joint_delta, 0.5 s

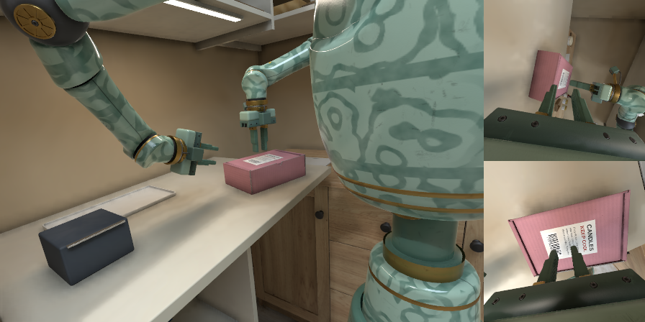R joints 87 -5 -111 64 -109 80 39, 468 59 978, 1 2 -100, 13 -99 -1, 26. L joints 82 64 -130 96 -135 -41 123, 434 238 992, 41 -85 -32, 5 -33 94, 29. Torso joints 448. Base. Camera -232 472 1145, 87 -43 -25, -46 -88 -10

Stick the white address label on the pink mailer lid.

R556779513819482447550510 L540538475531468500526508 B500500500
